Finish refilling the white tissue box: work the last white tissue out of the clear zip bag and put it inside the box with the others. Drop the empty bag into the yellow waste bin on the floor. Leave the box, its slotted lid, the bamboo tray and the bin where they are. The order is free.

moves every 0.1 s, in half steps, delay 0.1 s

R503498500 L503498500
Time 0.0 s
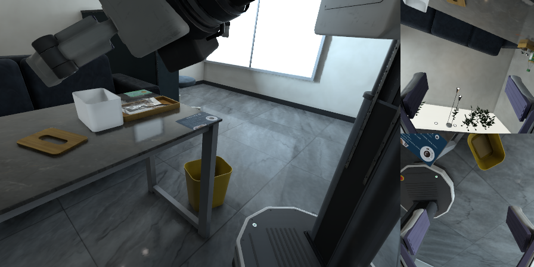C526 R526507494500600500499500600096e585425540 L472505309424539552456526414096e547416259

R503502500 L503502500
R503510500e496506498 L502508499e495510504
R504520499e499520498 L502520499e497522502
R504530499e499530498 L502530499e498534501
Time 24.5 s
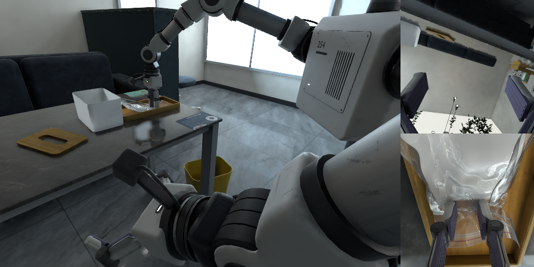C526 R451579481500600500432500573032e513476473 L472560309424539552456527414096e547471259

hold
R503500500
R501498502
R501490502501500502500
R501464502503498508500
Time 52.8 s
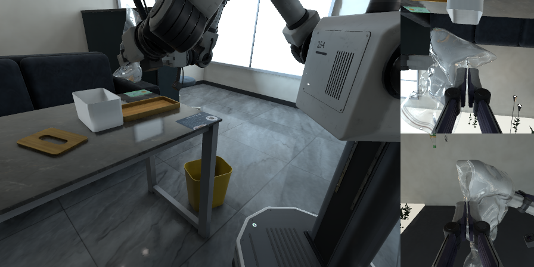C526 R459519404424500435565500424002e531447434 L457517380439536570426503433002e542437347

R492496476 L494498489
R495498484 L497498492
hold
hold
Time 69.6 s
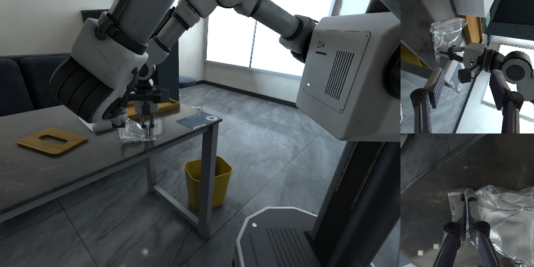C526 R459581412500600500404500473002e517473421 L455541368484542589492409541060e519461321

R503498500
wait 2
R501498502
R501496502 L503498500500500500503
R501476502 L503496498503498490500
R503446500 L504490495508496477505
R503426500 L504488492510494467500
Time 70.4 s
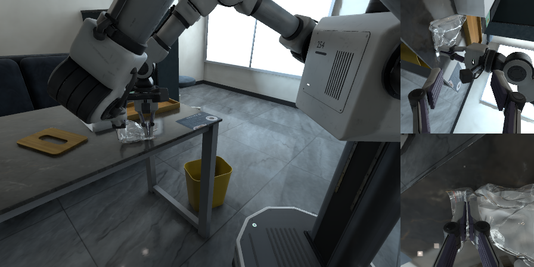C526 R459578412500600500404500473002e518472421 L455540368485542590488409540065e519461320

R504422502 L506486491511494464503
R502426503494508492500 L506486491511494464500
R501428504486520481500 L504488492511496464500
R500428503478530471500 L504488492511496464500
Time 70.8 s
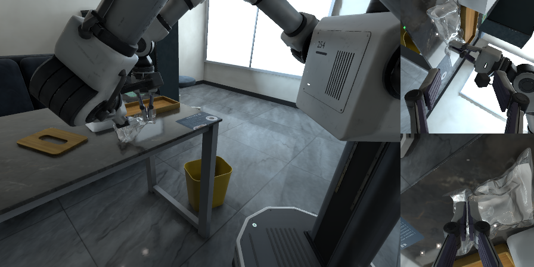C526 R459561412505600496402504479002e522462423 L456538365492537592462413531068e518463317

R501430504475536466500 L504488492511496464505
R501432504472538466500 L504484492511494464500
R501432504471540464500 L504484492511494464500
R501432504472540463500 L506486491512494466500
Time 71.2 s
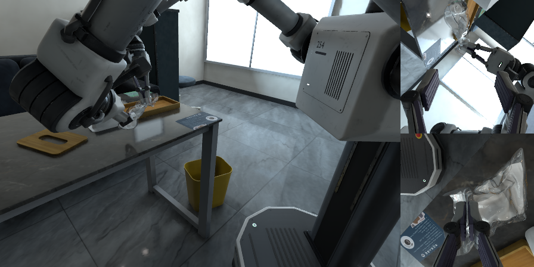C526 R459549412521595478402521498002e519463431 L456536364497533595442422525073e518465316

R501432504471540462500 L506488491512494466505
R502432503471538462500 L506488491511494464500
R501432502469540463500 L504484492511496464500
R500434503472540463500 L504484492512496466500
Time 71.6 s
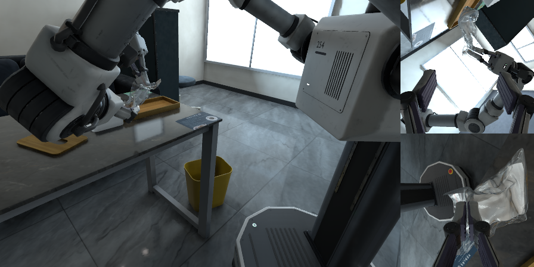C526 R458534413535580451415549519002e515467444 L457533361500525597422439516078e517467313

R500436503472540463500 L504486489512494466505
R501442502471538464500 L504488489511494464500
R502448499471540464500 L504486489511494464500
R500452497472540463500 L503486490511494464500
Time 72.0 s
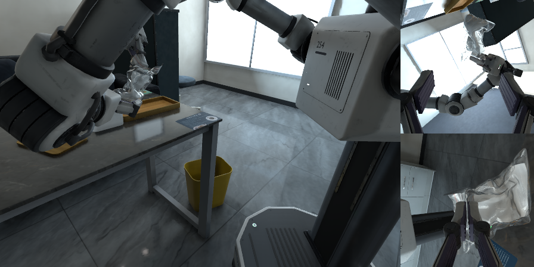C526 R458524413536562430433570527002e514467450 L457531359502518598410457509083e516469311

R499454496472540463500 L503484490512494466505
R500456493471538464500 L503486490512496466500
R500458490471538464500 L503486490512496466500
R500460490472540463500 L504486492511494464500
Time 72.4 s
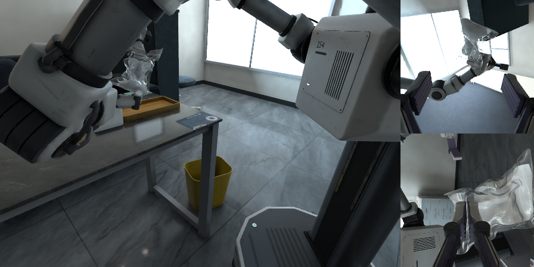C526 R457515412527539412461588526002e516465457 L457528357501510599402479503088e516470309

R501462492472540463500 L506486491511494464500
R501466492474538465500 L504488492508496474500
R501468492475538466500 L502494496504498489503
R499476496481528474500
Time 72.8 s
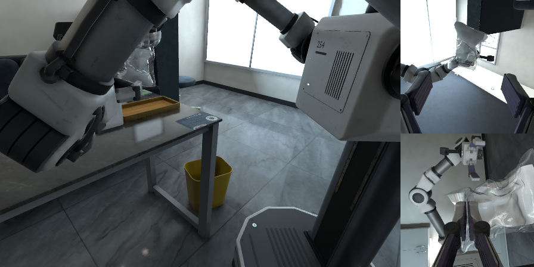C526 R457508410509516402491598515002e520459460 L457526356500504600400500500088e516471307

R502488499
hold
hold
hold
hold
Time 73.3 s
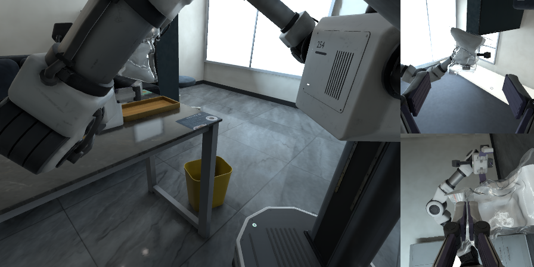C526 R457506409501509400500600509002e522456461 L457526356499503600400500499091e516471307

hold
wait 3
L504482532507500500493
L504464562513500500486
L504454582516500501500
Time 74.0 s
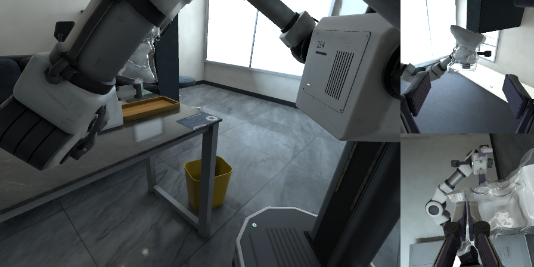C526 R457506409501510400500600510002e522456461 L457523361499499600400500499081e516469311

L503454580517500500489
L505456579517500500500
L504460572517500500500
L503472548
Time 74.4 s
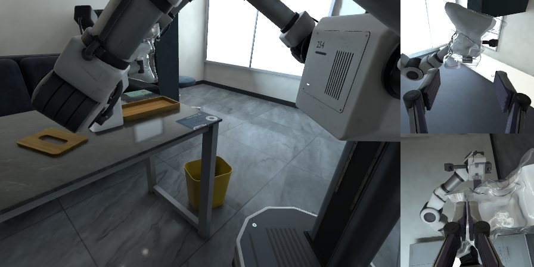C526 R457506409501509400500600509002e522456461 L457516375500490599400500500070e516467321

hold
L503496500
L503498498
hold
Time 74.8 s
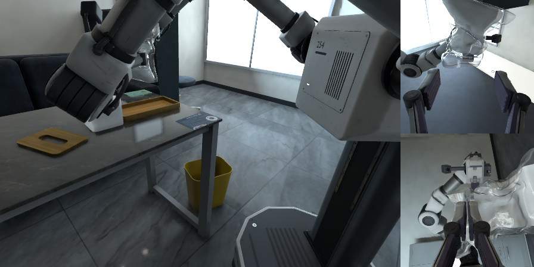C526 R457506409501509400500600509002e522456461 L457513380499486599400500500070e516466326

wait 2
R503498498500512500500
R505498496500526500500
R506496498500532500500
R507496500500532500500
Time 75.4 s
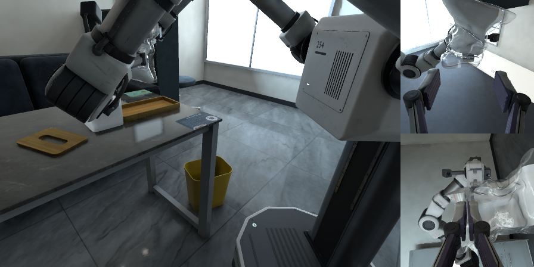C526 R457506409490509401501600509002e526451462 L457513380500486599400500500070e516466326

R507498500500532500500
R506500498503532500500
R506498498503530500500
R506498498500530500500
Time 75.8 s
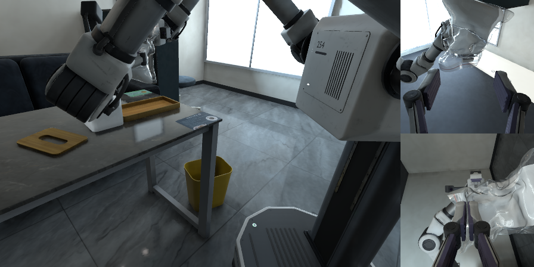C526 R458506409471509405503600508002e530445462 L457513380500486599400500500070e516466326

R506498498500532500500
R506498498500532500500
R506498498500532500500
R506500498500530500500
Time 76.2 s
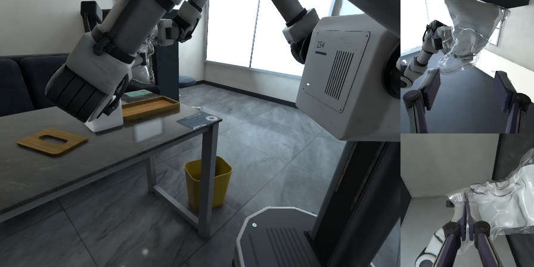C526 R458505409449509415505600508002e537438456 L458513380500486599400500500070e516466326

R506500498502520499500
hold
hold
R500498500
